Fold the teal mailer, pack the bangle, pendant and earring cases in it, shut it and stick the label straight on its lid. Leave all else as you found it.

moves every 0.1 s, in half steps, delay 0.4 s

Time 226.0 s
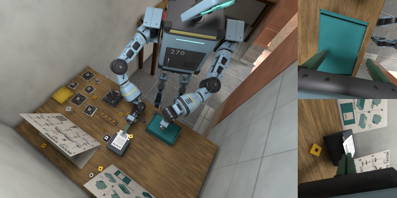C559 R471757329455529416486404474000e460686416 L540748350507599512553486584110e601685386

R512494523
R520484535
R521472539
R518468531
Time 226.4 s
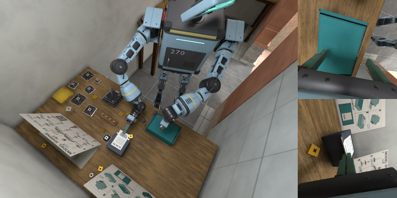C559 R471757329455529415486404475000e460686416 L540748350507599512553486583110e601685386

R515470531e485478505
R518464534499500502500
R518454534495500503500
R516454530492500503500
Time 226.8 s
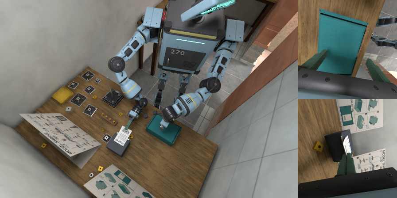C559 R475752337456531416486405473000e455683419 L540748350507599512553486584110e601685386

R510458522490500505500
R506476511
hold
hold
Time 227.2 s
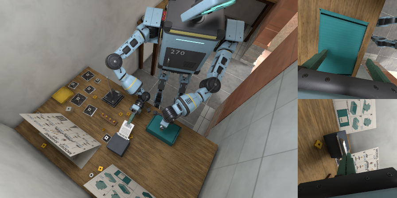C559 R479744344455528415487404475000e452679420 L540748350507599512553486584110e601685386

hold
B500500499
B500503492
B500509478
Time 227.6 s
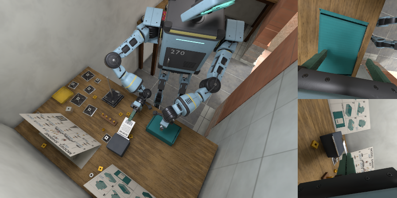C559 R480739346455525414489403478000e451678421 L540748350507599512553486584110e601685386

B501515462
B501519449
B501523440
B502526433
